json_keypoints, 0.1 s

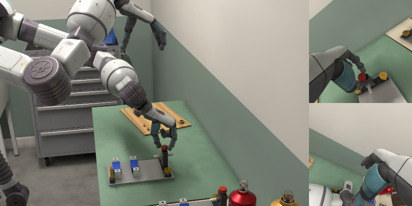R 701 -123 523, 0 0 -100, 100 0 0, 119, tips 21 -14 152, 30 130 154, 6 130 155. L 778 -166 117, 1 0 -100, -99 -15 -1, 7, tips 8 -38 153, 37 -77 155, 9 -55 88. Camera 698 -1644 892, 3 93 -37, 100 -3 -2
{"right": {"points": [700.8, -122.7, 642.6, 631.0, -122.4, 522.8, 770.0, -122.6, 522.4], "thumb": [21.3, -13.6, 151.9], "index": [29.9, 129.6, 153.6], "middle": [5.7, 130.3, 154.5]}, "left": {"points": [777.0, -165.7, 236.8, 764.2, -167.6, 116.7, 791.2, -163.6, 116.9], "thumb": [8.1, -38.4, 152.9], "index": [36.9, -77.2, 154.8], "middle": [8.9, -54.9, 87.6]}}

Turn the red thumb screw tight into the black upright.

{"right": {"points": [700.8, -123.1, 642.4, 631.0, -122.8, 522.6, 770.0, -123.0, 522.2]}, "left": {"points": [777.0, -166.0, 236.3, 760.3, -168.4, 116.2, 795.2, -163.2, 116.4], "thumb": [21.8, -33.4, 152.9], "index": [24.2, -81.3, 154.8], "middle": [8.9, -54.9, 87.3]}}
